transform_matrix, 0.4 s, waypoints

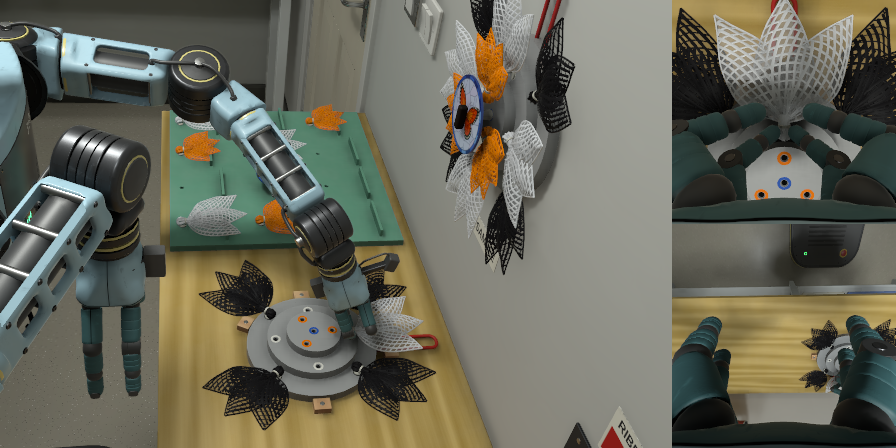R 249 -263 301, 0 0 -100, 0 100 0, 112, tips 19 -66 131, 19 66 131, -19 66 131, -19 -66 131. L 598 -21 44, 37 0 -93, -1 -100 0, 28, tips 19 22 109, 19 -22 109, -19 -11 129, -19 12 130. Base. Camera 323 -842 926, 20 76 -62, 98 -16 11
right matrix: -1.000 0.000 -0.002 0.249 0.000 1.000 0.002 -0.263 0.002 0.002 -1.000 0.301; gripper: 0.112; thumb: 0.019 -0.066 0.131; index: 0.019 0.066 0.131; middle: -0.019 0.066 0.131; ring: -0.019 -0.066 0.131
left matrix: 0.928 -0.006 0.373 0.598 -0.006 -1.000 -0.003 -0.021 0.373 0.001 -0.928 0.044; gripper: 0.028; thumb: 0.019 0.022 0.109; index: 0.019 -0.022 0.109; middle: -0.019 -0.011 0.129; ring: -0.019 0.012 0.130
base: 0.000 0.000 0.000

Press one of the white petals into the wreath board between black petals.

right matrix: -1.000 0.000 -0.002 0.249 0.000 1.000 0.001 -0.263 0.002 0.001 -1.000 0.301
left matrix: 0.926 0.000 0.377 0.599 0.001 -1.000 -0.001 -0.021 0.377 0.001 -0.926 0.042; gripper: 0.027; thumb: 0.019 0.023 0.109; index: 0.019 -0.021 0.109; middle: -0.019 -0.018 0.128; ring: -0.019 0.020 0.128
